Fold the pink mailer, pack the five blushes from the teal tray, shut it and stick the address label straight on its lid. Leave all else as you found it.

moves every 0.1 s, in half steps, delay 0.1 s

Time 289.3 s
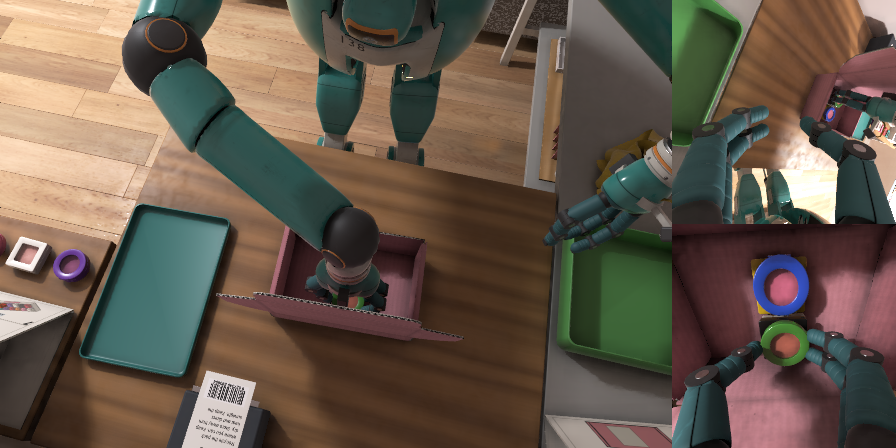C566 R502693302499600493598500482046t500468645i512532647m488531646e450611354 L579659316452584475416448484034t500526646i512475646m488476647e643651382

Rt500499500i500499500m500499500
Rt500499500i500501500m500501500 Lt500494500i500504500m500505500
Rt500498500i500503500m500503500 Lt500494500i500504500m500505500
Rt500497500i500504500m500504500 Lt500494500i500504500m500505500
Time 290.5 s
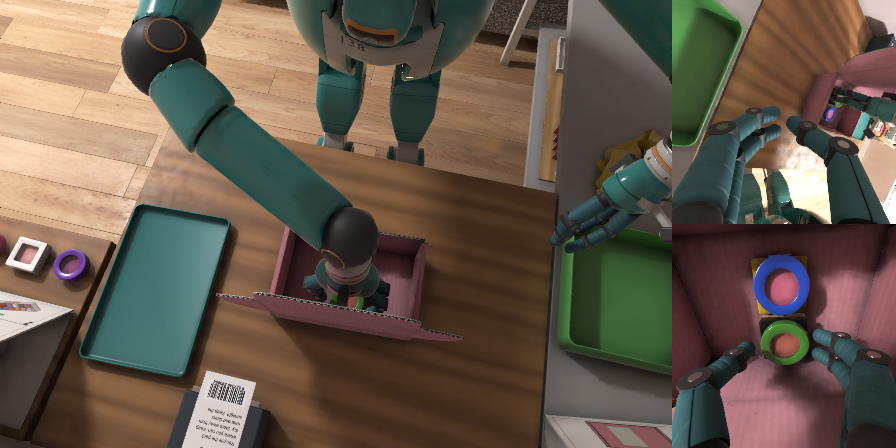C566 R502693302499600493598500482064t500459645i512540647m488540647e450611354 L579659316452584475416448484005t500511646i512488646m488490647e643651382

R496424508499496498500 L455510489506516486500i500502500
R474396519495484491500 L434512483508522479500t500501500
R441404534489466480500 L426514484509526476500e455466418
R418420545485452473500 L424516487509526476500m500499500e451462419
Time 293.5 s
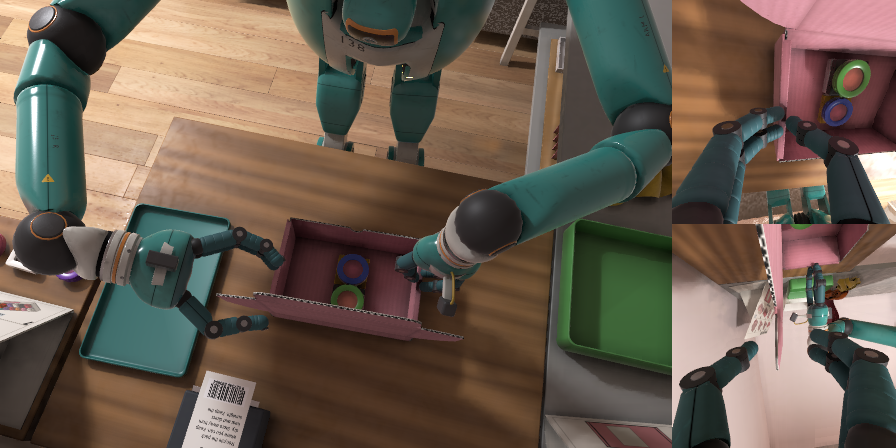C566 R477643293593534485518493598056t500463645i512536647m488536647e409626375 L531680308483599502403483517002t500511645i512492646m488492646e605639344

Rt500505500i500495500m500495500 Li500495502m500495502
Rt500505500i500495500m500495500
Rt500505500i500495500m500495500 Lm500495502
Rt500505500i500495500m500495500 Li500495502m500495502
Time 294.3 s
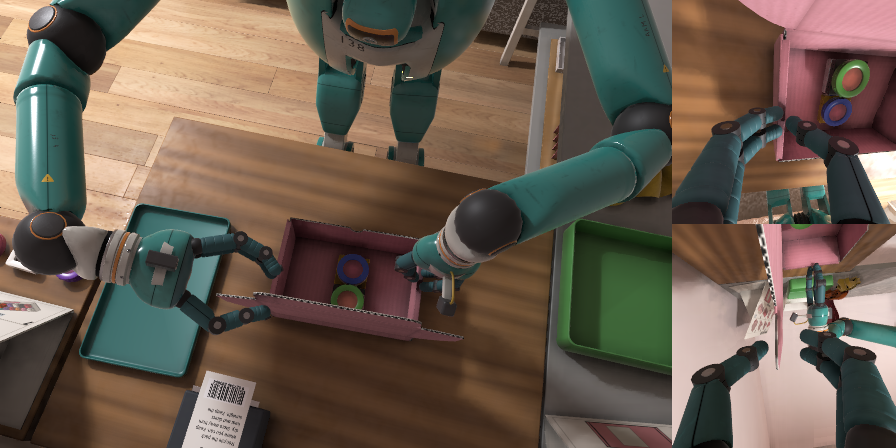C566 R477642293593534485518493598033t500475645i512525647m488525647e409626375 L531680308483599502403483517003t500511645i512491646m488491646e605639344

Rt500505500i500495500m500495500 Lm500495502
Rt500505500i500495500m500495500
Rt500505500i500495500m500495500
Rt500505500i500495500m500495500
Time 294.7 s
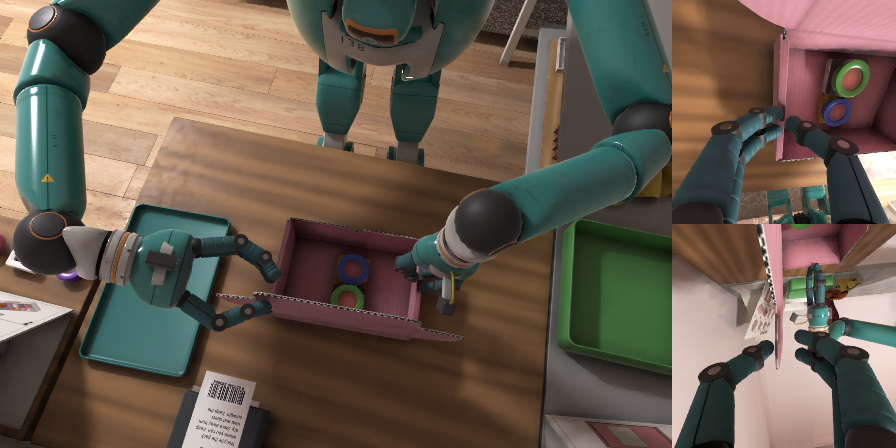C566 R477642293593534485518493598021t500481645i512519647m488519647e409626375 L531680308483599502403483517003t500511645i512491646m488491646e604639344

Rt500505500i500495500m500495500
Rt500505500i500495500m500495500
Rt500505500i500495500m500495500
Rt500505500i500495500m500495500
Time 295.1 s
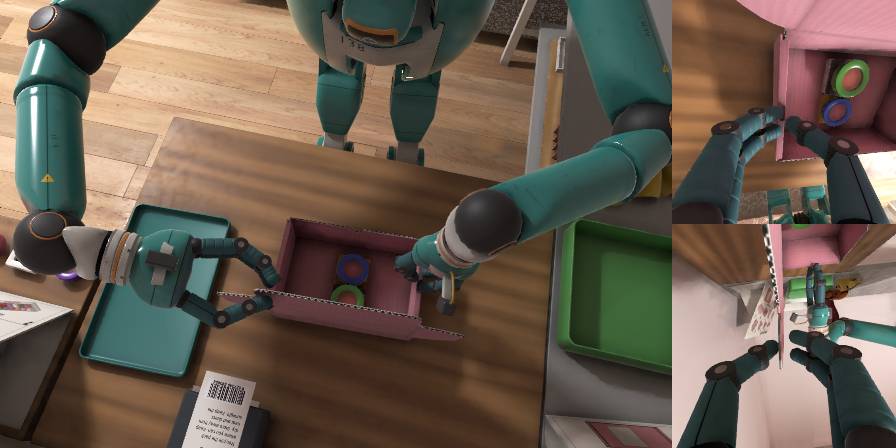C566 R477642293593534485518493598009t500487646i512513647m488513647e409626375 L531680308483599502403483517003t500511645i512491646m488491646e604639344

Rt500505500i500495500m500495500
Rt500505500i500495500m500494500
Rt500503500i500495500m500494500
Rt500508496i500494497m500494497
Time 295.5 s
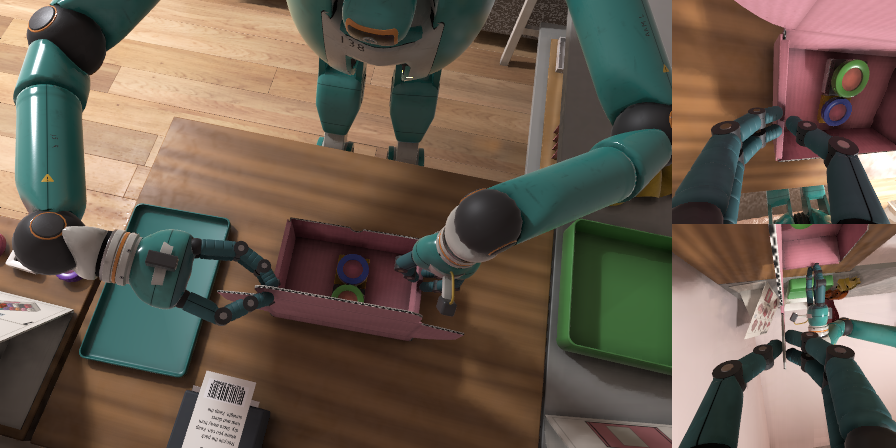C566 R477642293593534485518493598000t500491646i512508647m488508647e409626375 L531680308483599502403483518003t500511645i512490646m488490646e604639344

Rt500517491i500488494m500489494
Rt500523486i500483491m500484491
Rm500484491
Rt500522487i500482491m500483491
Lm500495503
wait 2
R499500503480498504500 Li500495502
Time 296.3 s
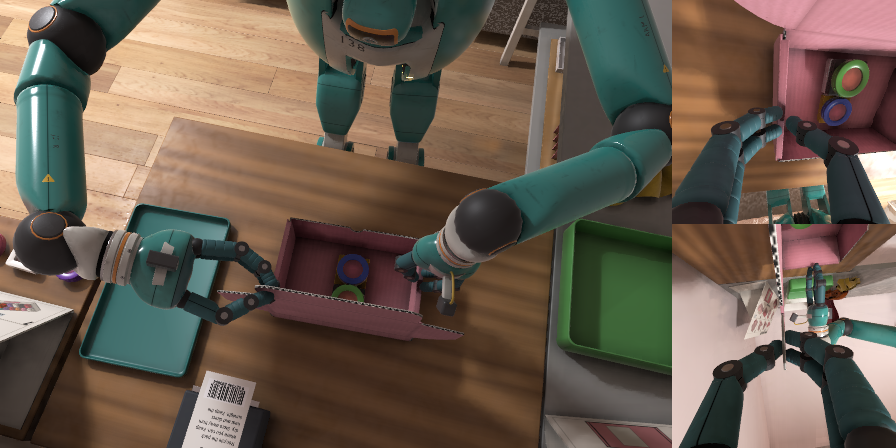C566 R477643293593534485518493598000t500493645i512507646m488507646e409626374 L531680308483598502403483518003t500511645i512490647m488491647e604639344

R501500508461496508500
R501502510451496510500
R501502508451496510500 Li500496502
R501504508451496510500m500485493
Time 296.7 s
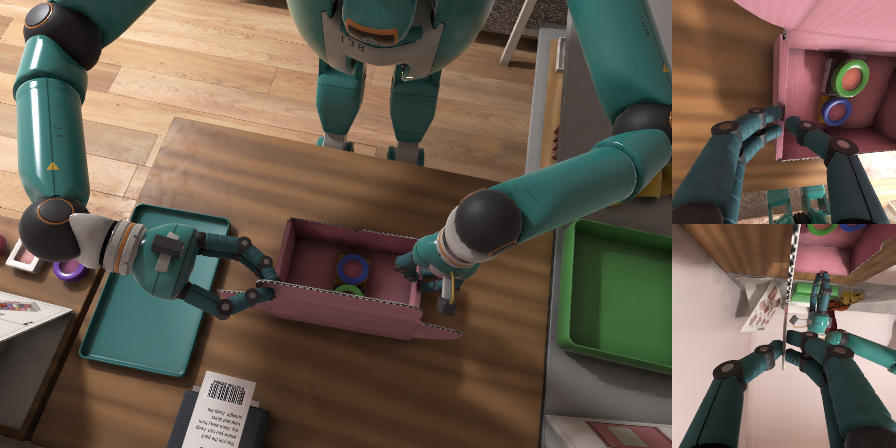C566 R477643294592534480515517597000t500493645i512508647m488506646e406628378 L531680308483598503403483518003t500511645i512490647m488491647e604639344

R501504510451496510500i500479490
R499506511451494511500
R499508511452494513500i500477489m500488494 Lm500494502
R501510510452494513500e485514524
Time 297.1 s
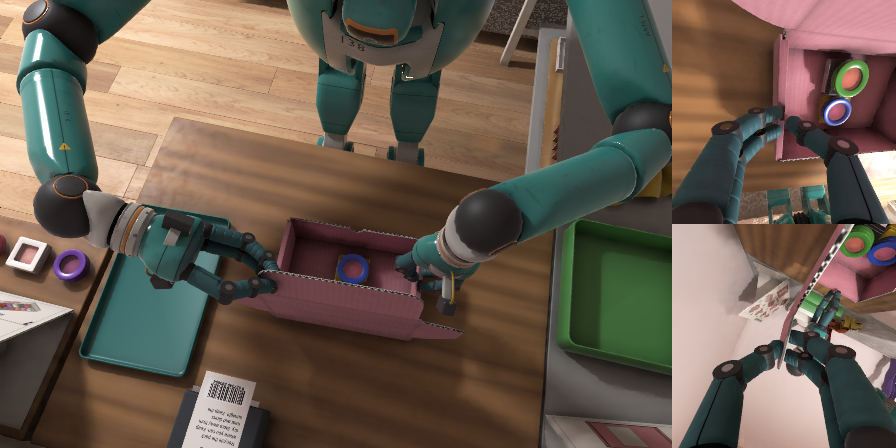C566 R478643296590532471509551585000t500492645i512510647m488504645e402631383 L531680308483598502403483518003t500511645i512490647m488491647e604639344

R501512510452494513500
R499514511450494516500
R499514509451494518500
R501516508453494517500
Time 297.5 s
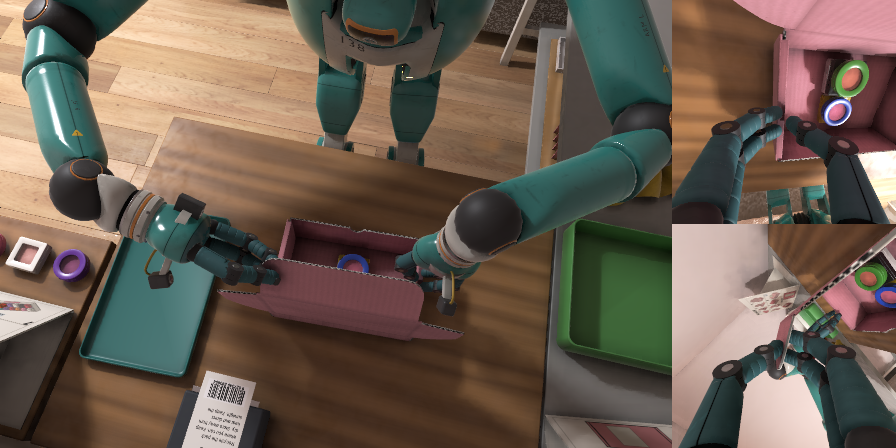C566 R478644299588530464499578563000t500492645i512510647m488504645e399635388 L531680308483598502403483517003t500511645i512490647m488490647e604639344

R499516509453496517500
R499516509452498520500
R500518506452498522500 Li500497501m500494501
R499518504454498521500
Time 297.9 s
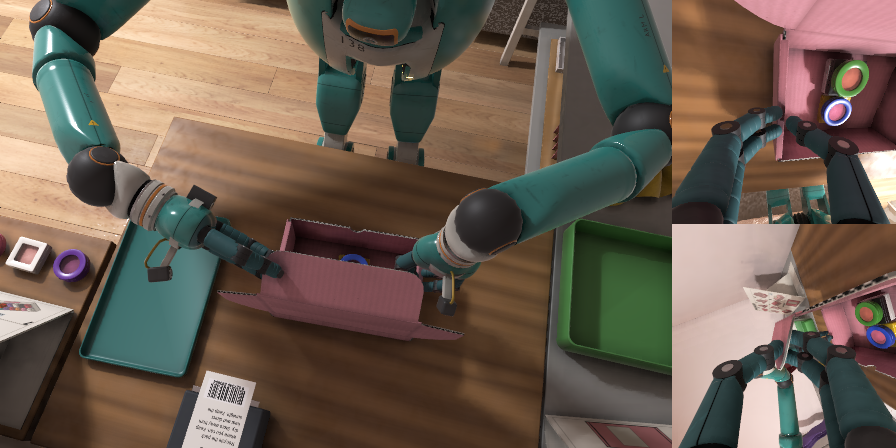C566 R479647301586528457486594532000t500492645i512510647m488504646e398639393 L531680308483598502403483517003t500511645i512490647m488491647e605639344

R499520503454498519500
R499520503452500520500i500476488m500490495 Lm500495502
R498520501452502522500 Lm500501500
R498520501454504521500 Lm500504499
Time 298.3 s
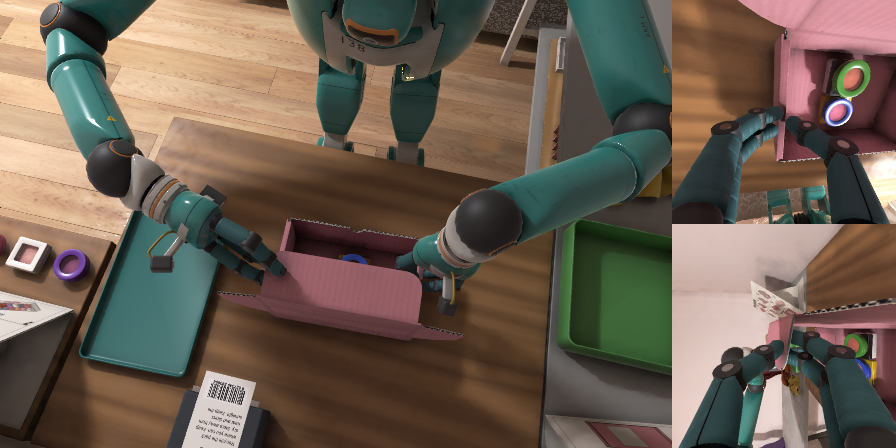C566 R479650302583524449472596499000t500493645i512510648m488504646e398645398 L531680308483599502403483517005t500511645i512491646m488486648e605639344

R496520499453504517500 Li500496503m500505499
R494520496452502515500t500521488i500475486m500489494 Li500495503
R496518495456502512500
R496512495471502507500
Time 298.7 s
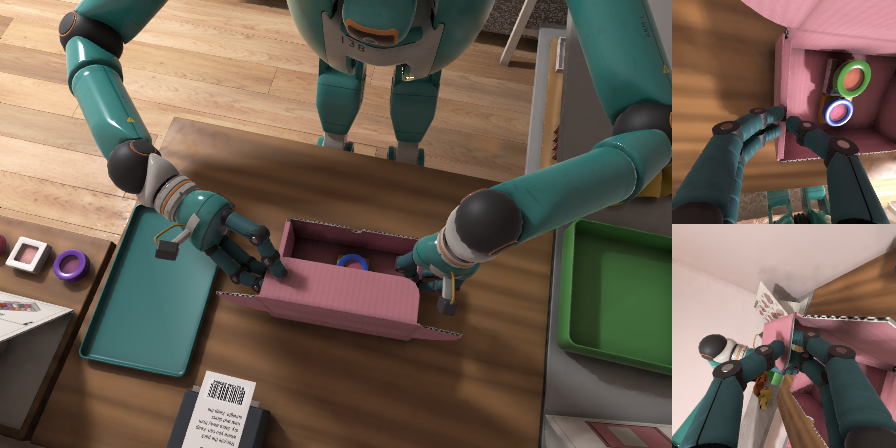C566 R479653302579515441459585467000t500493645i512511648m488505646e400655403 L531681308483599502403483517003t500511645i512492646m488490647e605639344

R497506497489502504500 Li500493503
hold
hold
R498494501523500495500
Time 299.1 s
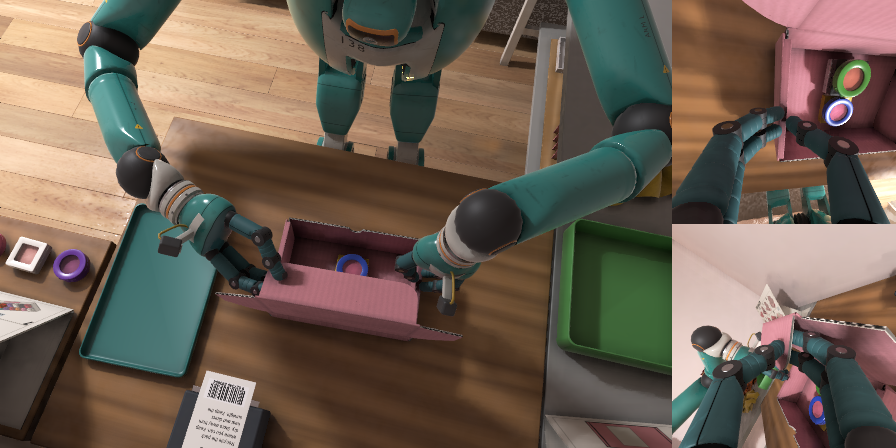C566 R479655301579510439456579457000t500493645i512510648m488505646e403660404 L531680308483598502403483517002t500511645i512492646m488491647e605639344

R500486500546500487500 Li500492503
R500484500556498486500
R501484502556498486500
R500484500556498484500 Li500492504
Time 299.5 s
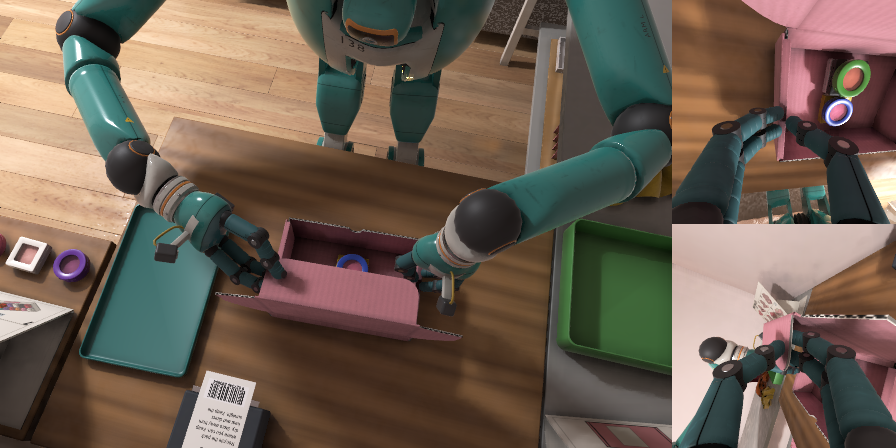C566 R479653302580520444462590480000t500493644i512510647m488506646e398650400 L531680308483599502403483518003t500511645i512492646m488491647e605639344

R499486498555500482500
R499486496555500480500 Li500491504
R499486496555500480500t500520489m500486493
R498486494551502482500 L502504499
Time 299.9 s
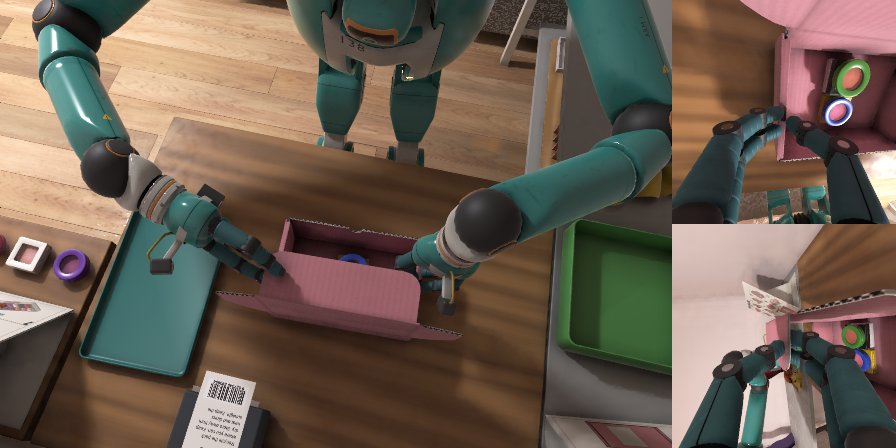C566 R479650302584531455475595518000t500494644i512509647m488507646e397640395 L531680308483598502403483518003t500511645i512492646m488491647e605639344

R499488492548502485500 L502500499
R499488492546502485500 L502496499
R500488494541502485500 L500490500i500501499
R499492498526502490500 L500490500i500506497
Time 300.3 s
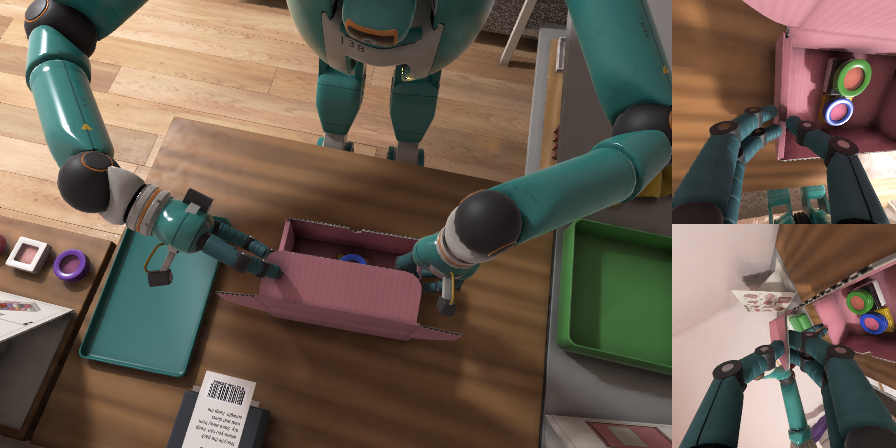C566 R478647300587535465487584552000t500494644i512508646m488507646e399636389 L531680308483599503403483517007t500511645i512484650m488491647e605639344

R500498500510502497500 Li500506497
hold
hold
Li500501500
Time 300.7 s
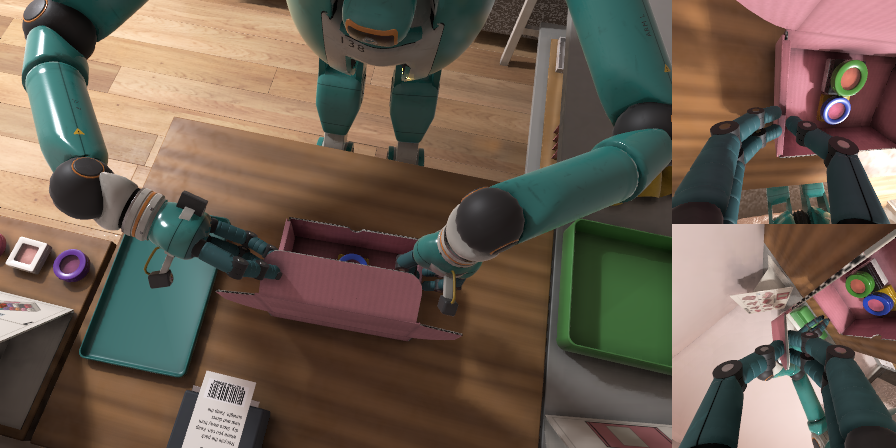C566 R478646300588535468492578562000t500494644i512508646m488507646e400634388 L531679308483599503403483517004t500511645i512490647m488491647e604638344

hold
hold
R502502499
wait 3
Rt500510496i500488495m500492497 Lt500508500i500492500m500492500
Rt500501500i500499500m500499500 Lt500517500i500483500m500483500
Rt500499500i500501500m500501500 Lt500517500i500483500m500483500
Rt500498499i500503499m500503499
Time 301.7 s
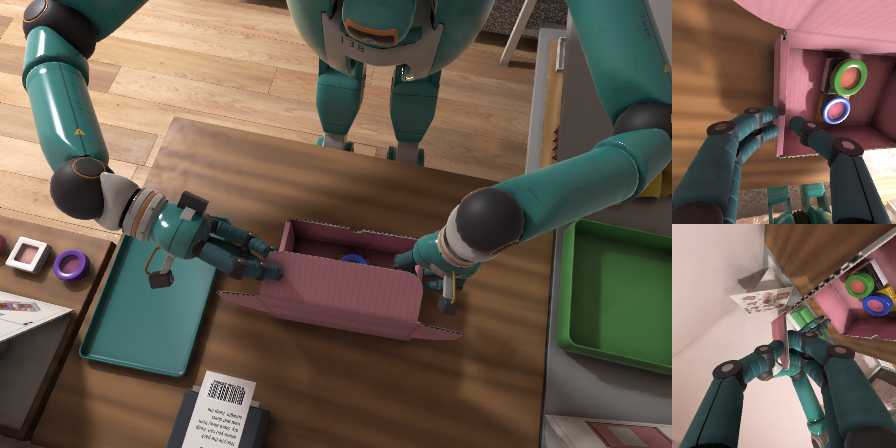C566 R478646300588535468492578562000t500493645i512508647m488508647e400634388 L531679308483599503403483517018t500518646i512483647m488484647e604638344

Rt500497499i500503499m500504499
R500502500t500492500i500508500m500508500
Rt500481501i500515501m500516501
Ri500515501m500515501
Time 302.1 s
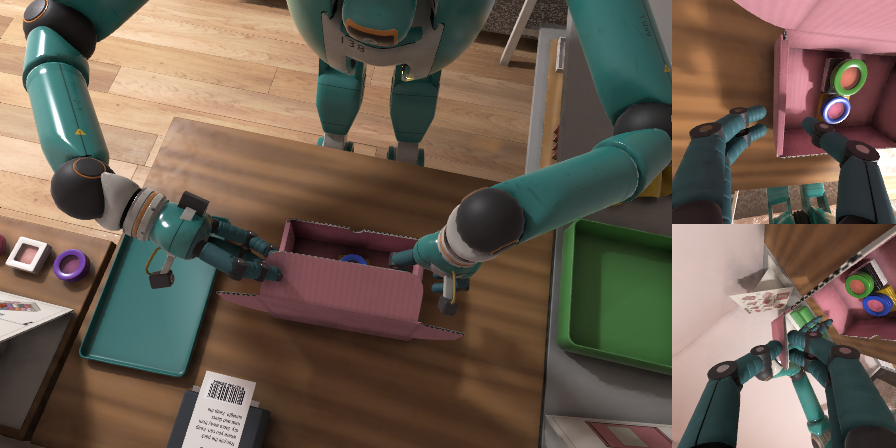C566 R478646300588535468492578562007t500488644i512513646m488512646e400634388 L531679308483599503403483517040t500529645i512472647m488473647e604638344

Ri500511500m500511500
hold
hold
Rt500499500
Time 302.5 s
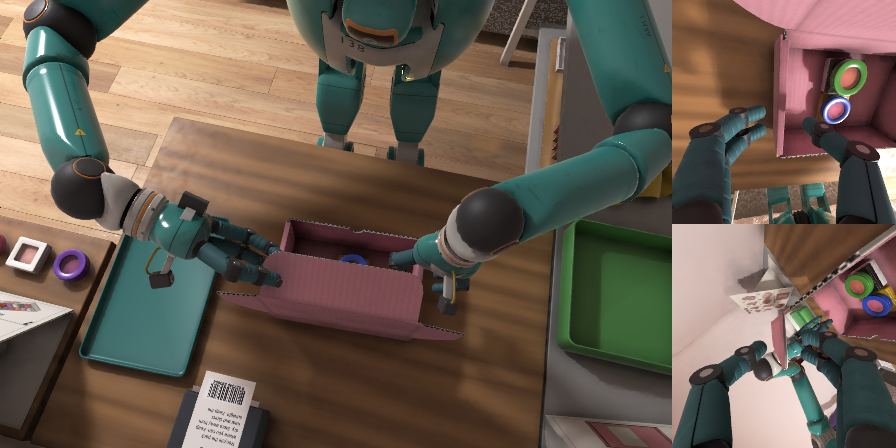C566 R478646300588535468492578562039t500472645i512528647m488527647e400634388 L531679308483599503403483517040t500529645i512472647m488472647e604638344

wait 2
R483494506500498500500 L504486499498508501500
R454482515499496503500 L509462495496524501500
R445480518494490506500 L511444490494536502500
R459488511486482509500 L513442487494538502500
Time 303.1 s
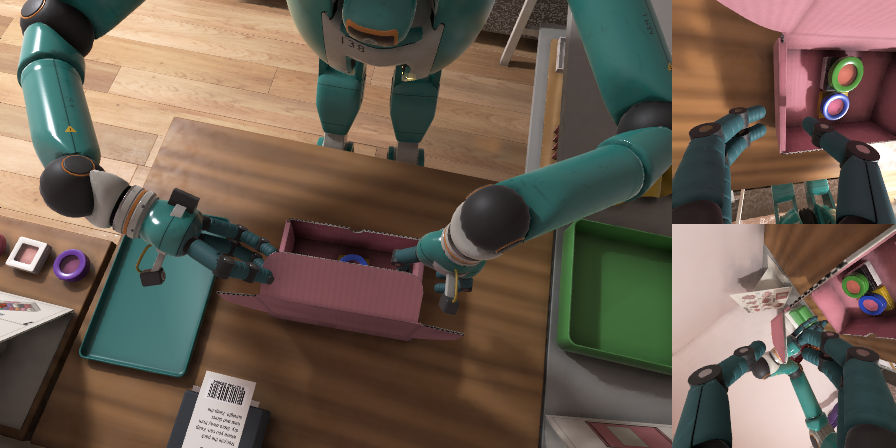C566 R474645302588535469490578561040t500471645i512528647m488528647e398633390 L532675308483598503405483525040t500529645i512472647m488472647e605636343

R479496500481472512500 L513446483494538500500
R487498494478466517500 L512450479492538501500
R489502493473460521500 L512454479492540501500
R489504493470456524500 L510460478492538501500e500464494
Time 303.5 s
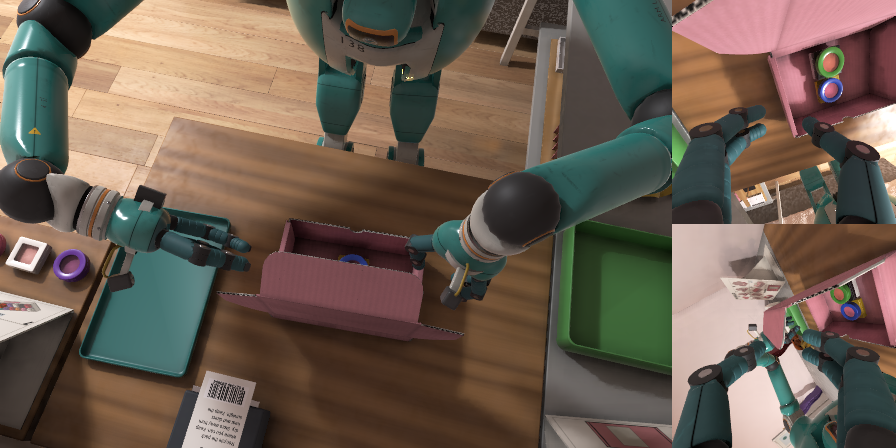C566 R468643303590540481473584547040t500471645i512528647m488528647e400631386 L535663304483599502416484552040t500529645i512472647m488472647e606628341

R491502492468452525500 L509462476492538501500e502458493
R493502490467450527500 L509464474490538501500
R496506489465450528500 L509466474490538501500
R497504490464452526500 L509464474489538499500
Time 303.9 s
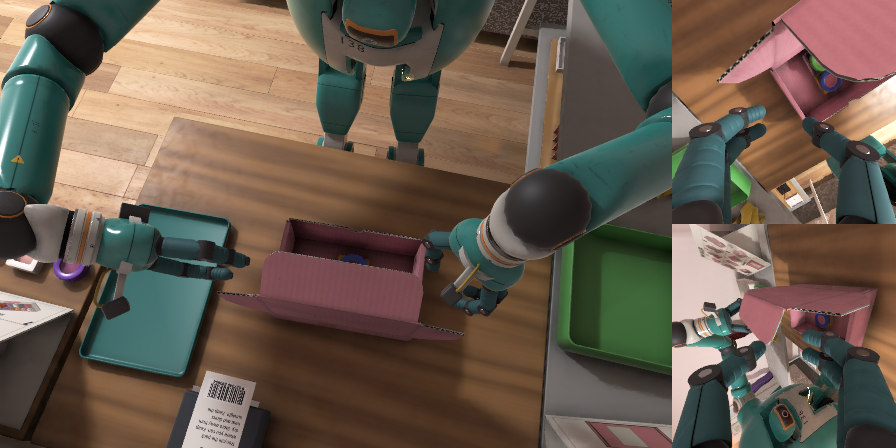C566 R465644302584554501446583513040t500471645i512528647m488528647e410626374 L537655299483599501435488575040t500529645i512472647m488472647e606621340

R498504492466452526500 L509466474489538499500
R495504491467450527500 L509468474490538501500
R497504490467450527500 L506472473492538501500
R498506492467450527500 L504478473494538500500
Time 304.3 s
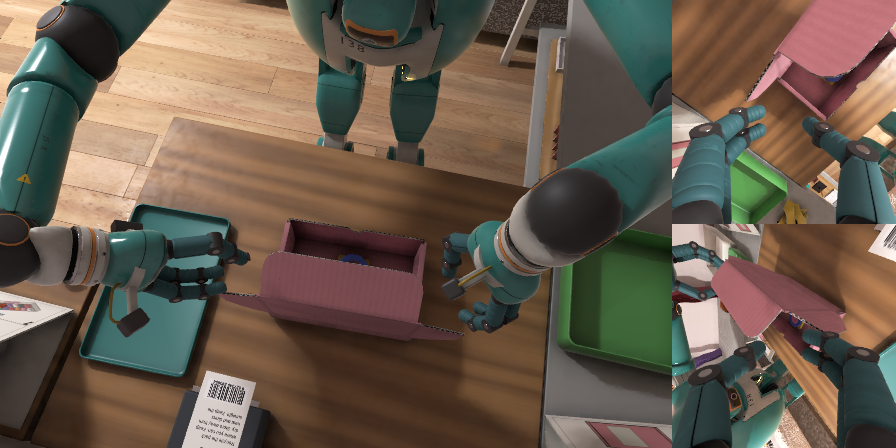C566 R464645300569571514435570471040t500471645i512528647m488528647e420617365 L539647294482598498459495591040t500529645i512472647m488472647e604616339

R498506492464450526500 L500486473496540499500
R498504492464452526500 L497494472497540499500
R498506492466452526500 L493502471497538499500
R498506492467450527500 L493508471499538496500
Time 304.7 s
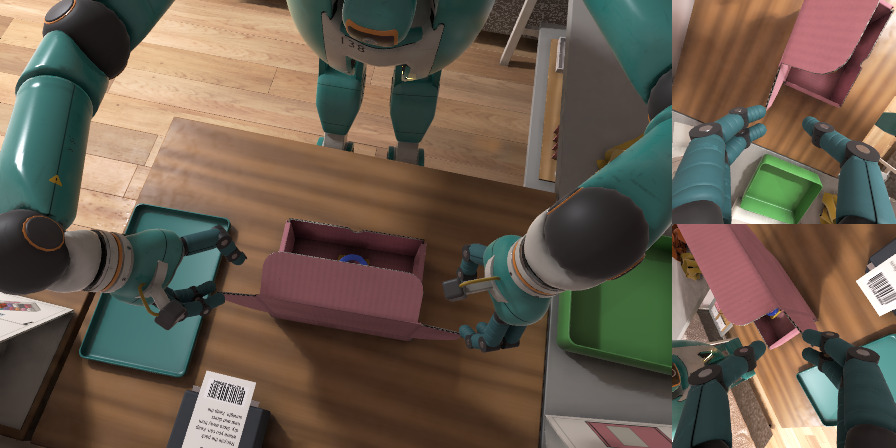C566 R462646298548586516441545433040t500471645i512528647m488528647e426611361 L539644288482598500487498599040t500529645i512472647m488472647e600612337

R498508494466452526500 L490516474499536496500
R498510494466454526500 L487524479499532498500
R499518496471458522500 L487532487499522498500
R504524494476464518500 L488534495500510500500
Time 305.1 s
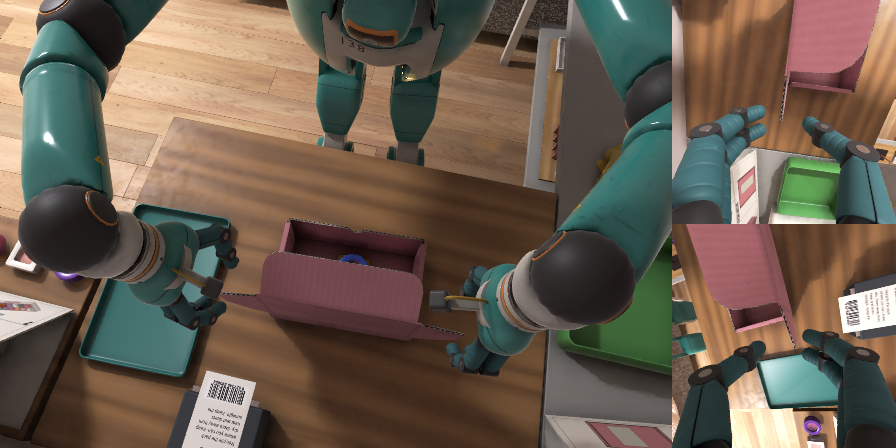C566 R461648297526596507465516408040t500471645i512528647m488528647e425609362 L537647282484599504513498599040t500529645i512472647m488472647e592611336

R509538495485476511500 L487536500500502500500
R518550496494490506500 L486538502
R516546499 L490530503
R508524499 L496514501
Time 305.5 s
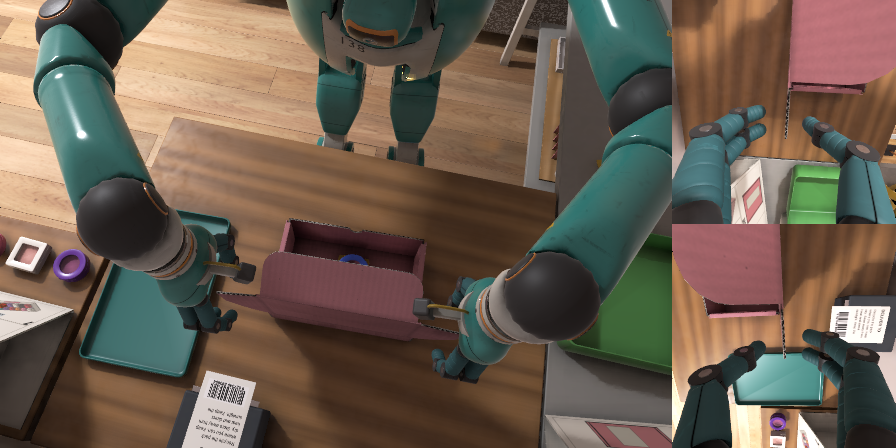C566 R463656295516599499482502402040t500471645i512528647m488528647e423612363 L534655282485599505517498598040t500529645i512472647m488472647e589615336

hold
hold
hold
hold
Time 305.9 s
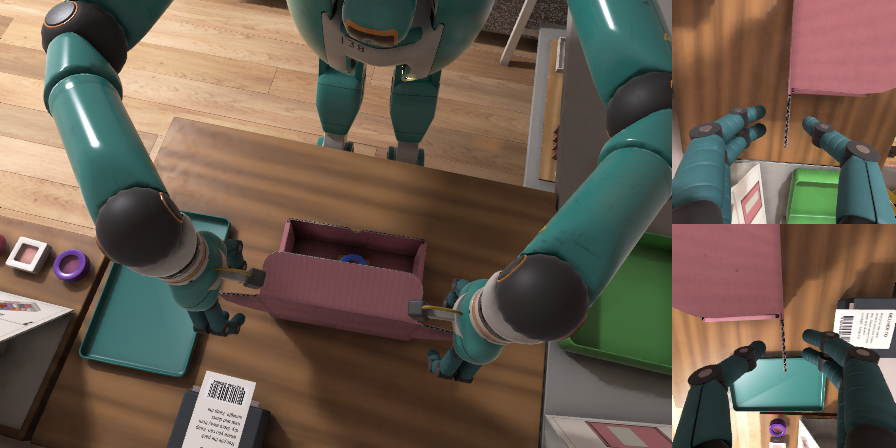C566 R464659295515599499482502402040t500471645i512528647m488528647e424614363 L533657282485599504517498598040t500529645i512472647m488472647e589616336

Rt500505500i500495500m500495500 Lt500495500i500506500m500506500
hold
Rt500505500i500495500m500495500 Lt500495500i500506500m500506500
Rt500505500i500495500m500495500 Lt500495500i500506500m500506500
Rt500505500i500495500m500495500 Lt500495500i500506500m500506500
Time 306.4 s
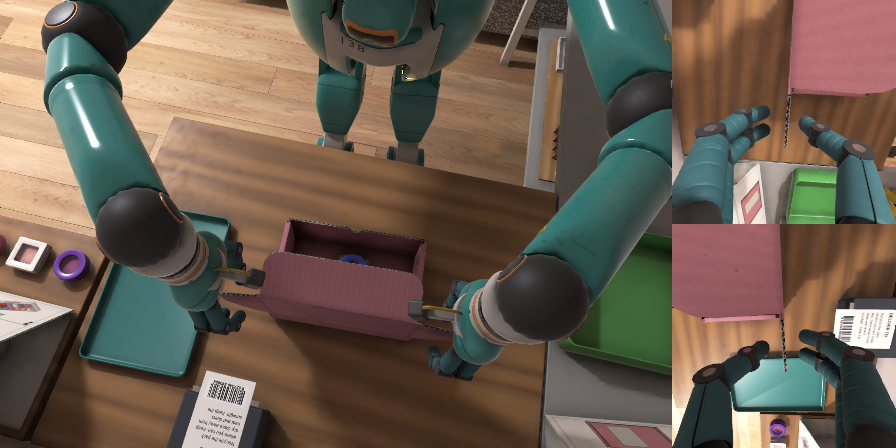C566 R464659295516599499482502402031t500476645i512524647m488524647e424614363 L533657282485599504517498598030t500525645i512477647m488478647e589616336

Rt500505500i500495500m500495500 Lt500495500i500506500m500506500
Rt500505500i500495500m500495500 Lt500495500i500506500m500506500
Rt500505500i500495500m500495500 Lt500495500i500506500m500506500
Rt500505500i500495500m500495500 Lt500495500i500506500m500506500
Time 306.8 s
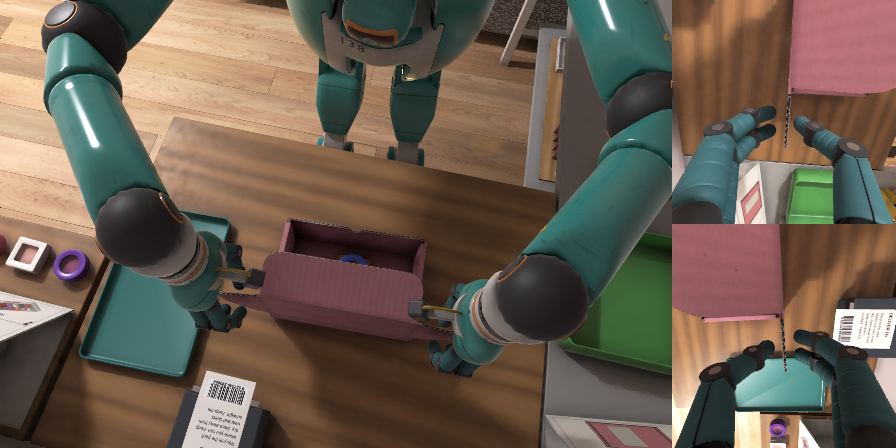C566 R464659295516599499482502402019t500482645i512518647m488518647e424614363 L533657282485599504517498598017t500518645i512484647m488485647e589616336

Rt500505500i500495500m500495500 Lt500495500i500506500m500506500
Rt500505500i500495500m500495500 Lt500495500i500506500m500506500
Rt500505500i500495500m500495500 Lt500495500i500506499m500506499
Rt500505500i500495500m500495500 Lt500495500
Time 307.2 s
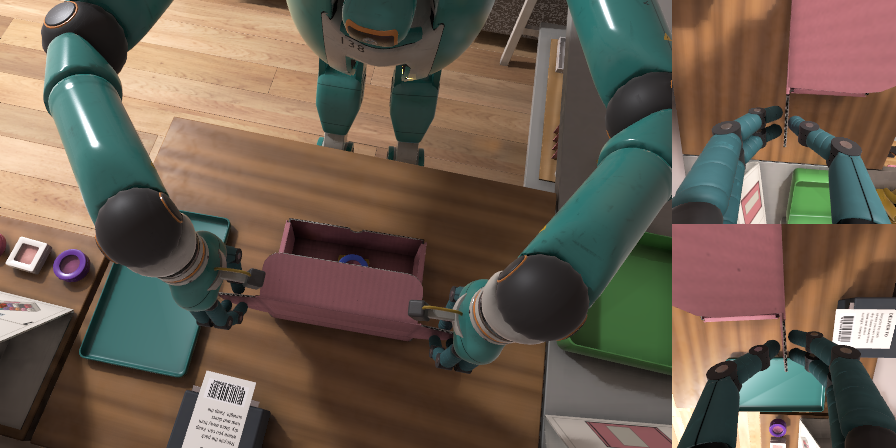C566 R464659295516599499482502402007t500488645i512512647m488512647e424614363 L533657282485599504517498598004t500512645i512491647m488491647e589616336

Rt500505500i500495500m500494500 Lt500499499i500501499m500502499
Rt500502500i500497500 Lt500491496i500507497m500507497
Rt500508496i500493497m500493497 Lt500483491i500514494m500514494
Rt500516491i500487493m500488493 Lt500478488i500518491m500518491
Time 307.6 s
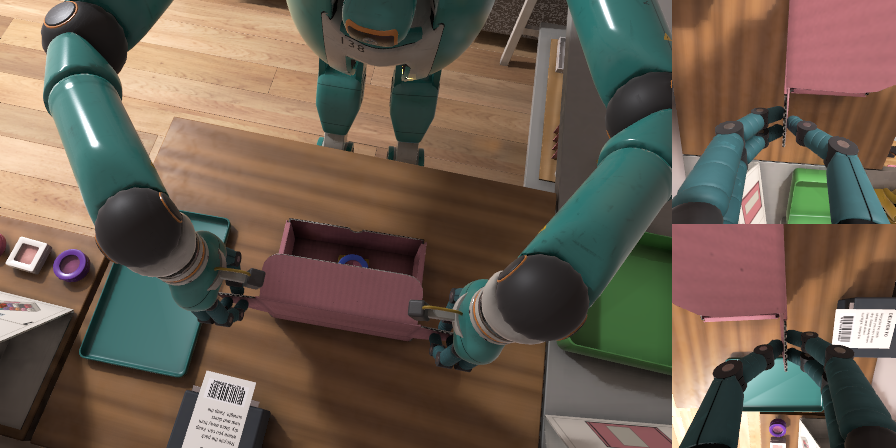C566 R464659295516599499482502402000t500491646i512509647m488508648e424614363 L533657282485599504517498598000t500510645i512493646m488494647e589616336

Rt500522486i500482490m500483490 Lt500479488
Rt500521487i500483491 Lt500478488
Rt500521488m500483492 Lt500479488
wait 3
R500498500
L500498500
hold
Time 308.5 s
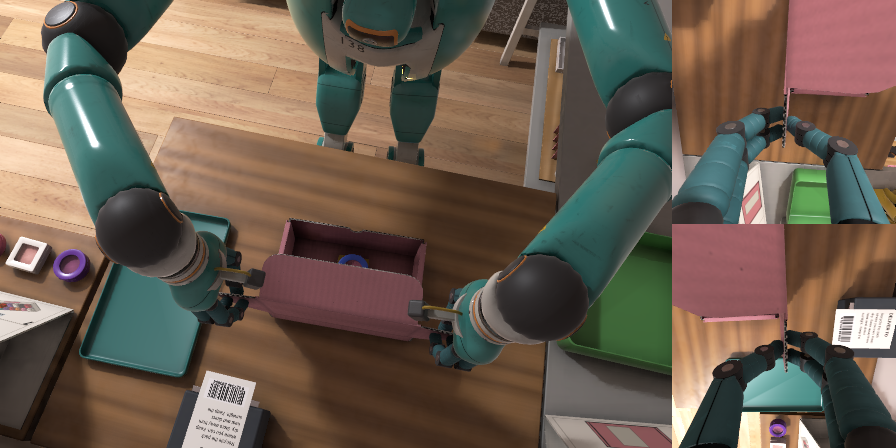C566 R464659295516599499482502402000t500493645i512507646m488507646e424614363 L533657282485599504517498598000t500509645i512495646m488495646e589616336

R500498500
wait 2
R502498508504520499500 L501498508504480499500
R506498517508540498500 L501498516508460499500
R507498521511548496500 L501500523510450499500
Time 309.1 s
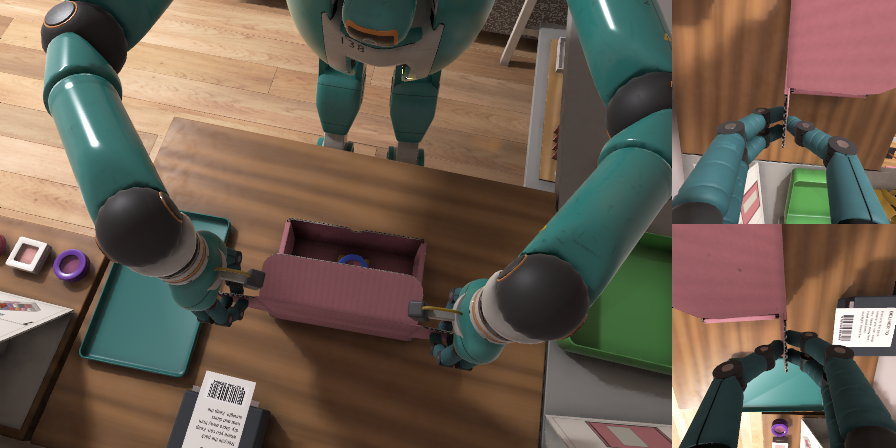C566 R464659296516599499477503403000t500493645i512507646m488507646e423614363 L533656283485599505512497599000t500509645i512495646m488495646e590616336

R509498520513550496500 L499500523512450498500
R510498518513550494500m500482491 L496498520513452502500
R511500515512548492500 L493500519514452504500
R511500515513548489500 L493500517516450503500i500515492m500519490
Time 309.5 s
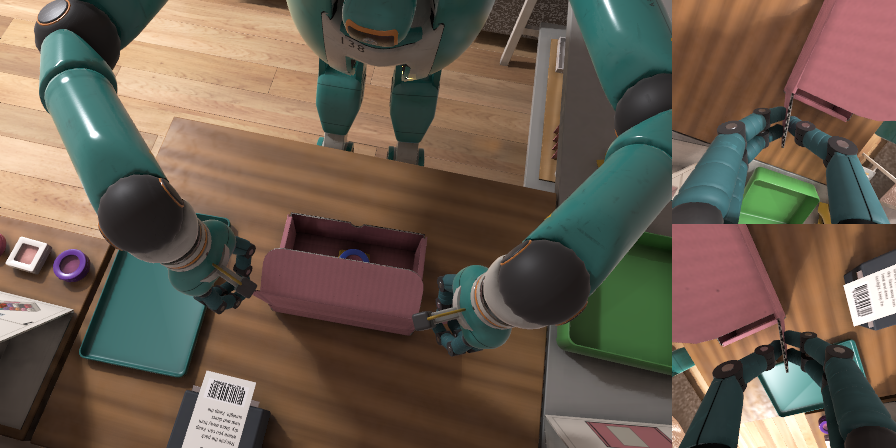C566 R465659300518598501444511418000t500493645i512507646m488508647e420615364 L534656287483598507476489596000t500509645i512496646m488494646e593617336

R513498515513548489500 L493500517516450505500
R514498512513548487500 L491500518515452508500
R514500510510548484500 L490500516513452513500
R513502508507548481500 L490502514511452515500e526528510
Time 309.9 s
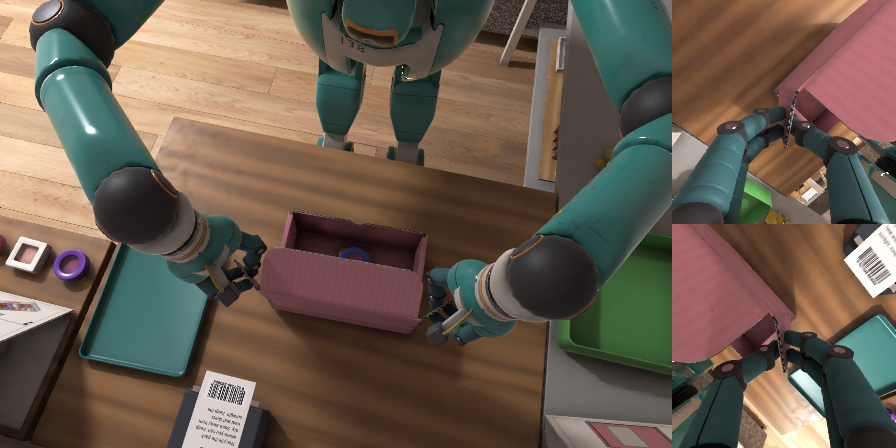C566 R468659303525597502420522445000t500493645i512507646m488507646e418616366 L533656291477597511444478580000t500509645i512495646m488495646e596619337

R516502510506546479500 L490502514511452515500i500516492m500517492e529532512
R514502510504546480500 L489502512509452516500
R514502510503548482500 L489504512507452517500
R516504510497548484500 L488504514504452518500
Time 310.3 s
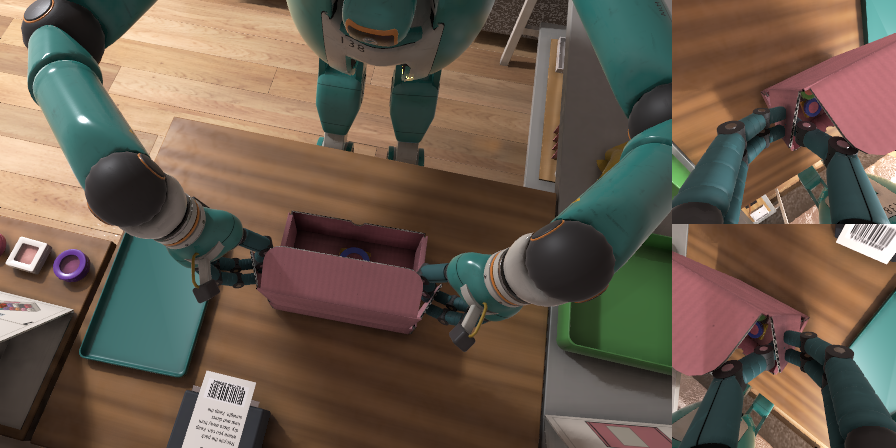C566 R471659305537593495410535476000t500492645i512507646m488507646e412620371 L531656294464593508423466554000t500510645i512495646m488495645e603625340

R518504509493548485500 L488504514499452515500
R518506509491550486500t500523486i500485493m500484493 L486506515494452514500
R518508511489548487500e471502533 L487506517493452517500t500476487i500515493m500515493
R518512517482544489500e467508540 L488512523485456519500
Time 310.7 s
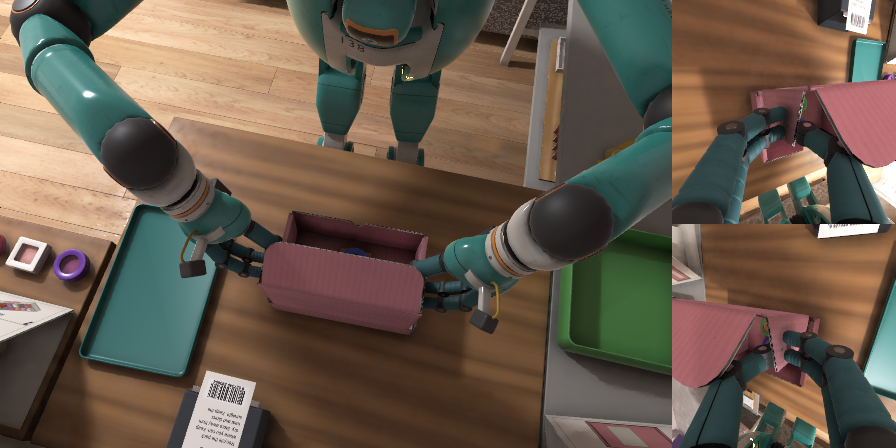C566 R474659307541588476410544507000t500491646i512506646m488506645e405622378 L528657296454589492413457524000t500511646i512496646m488496645e611630344

R516520524472538490500 L492518528475464521500
R515528533460524494500 L497526537464478520500
R512532536458510499500t500526485i500487494m500485494 L500528538459490517500
R507524523472502498500 L500522525474498510500
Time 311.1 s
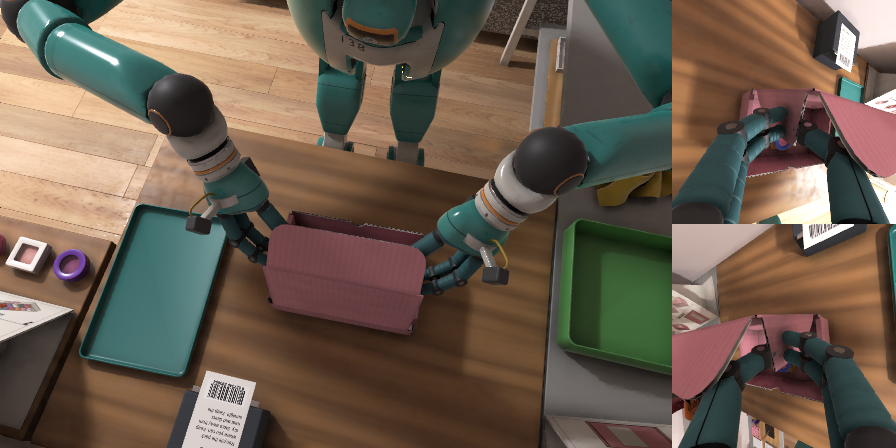C566 R477662312535578449417551520000t500489646i512506645m488506645e398625387 L527659302449578465415449510000t500512646i512496646m488495646e622637352

hold
L495506497499502504500
Lt500474485i500514493m500515493
R501506497499498496500
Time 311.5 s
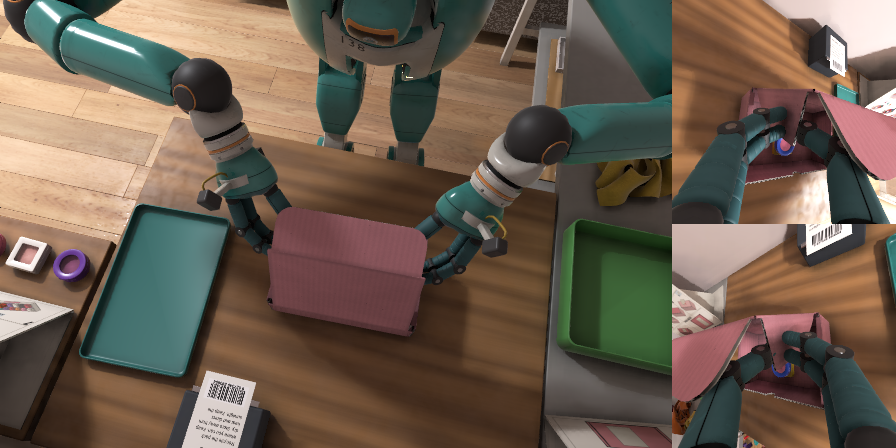C566 R478664315534572439416552515001t500489646i512506645m488507646e396628391 L527662305448572454416448514000t500512646i512495646m488495646e626640356

hold
hold
R502524512482496495500 L502518512483508512500
R503540528461494496500t500527484i500488495 L507532527466514519500
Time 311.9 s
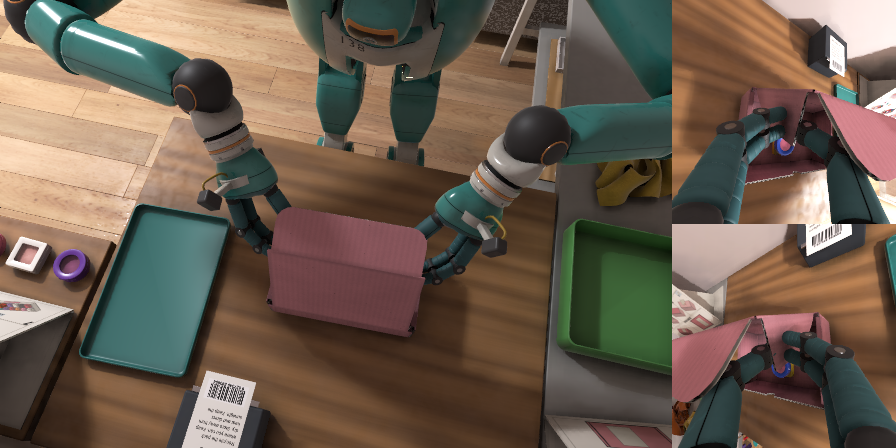C566 R478664315533572439416552515001t500489646i512506645m488507646e396628391 L527662305448572454416448515000t500512646i512495646m488495646e626640356

R503546537455488496500 L511538534458518520500
R503544528456484495500e488582588 L509536529458518520500
R501540523461482496500e508612603 L507532523464520518500
R500538519463482497500e532638618 L504530520468520517500e525548578
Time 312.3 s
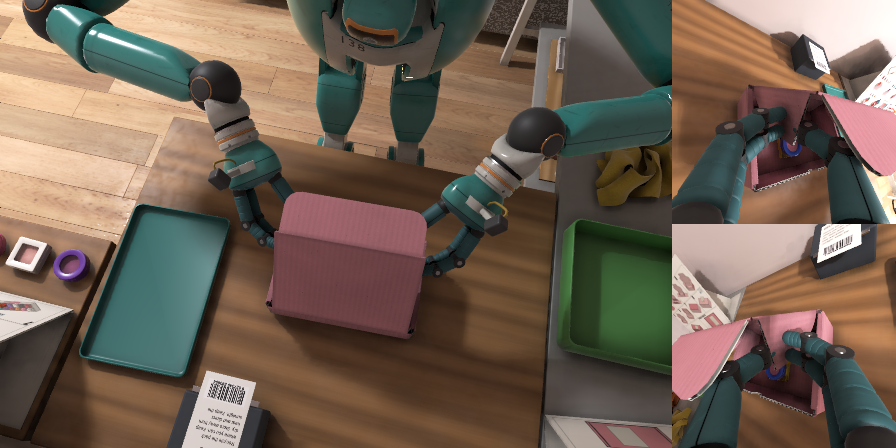C566 R479670321538551423416553493003t500488647i512507645m488508646e393642404 L529668310436551442424447537002t500513646i512494646m488493646e635651371

R495532512470484497500e538612605 L503524516475516514500e514544565
R496520506t500530483i500488496 L501512510489512512500t500472483i500515494m500517493e510520537
L499504503499508509500e507498510
R497508499498496494500 Lt500470483i500514495m500516494
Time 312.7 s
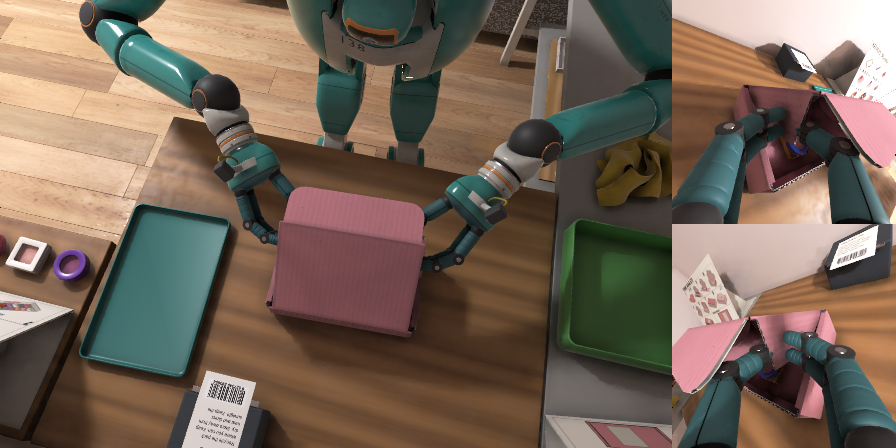C566 R479675324544536418416549477005t500486647i512507645m488509646e399663422 L530673313429536440430452553005t500515647i512494646m488493646e638660383

hold
hold
R500500500500500500500
Rt500531482i500489497m500483493
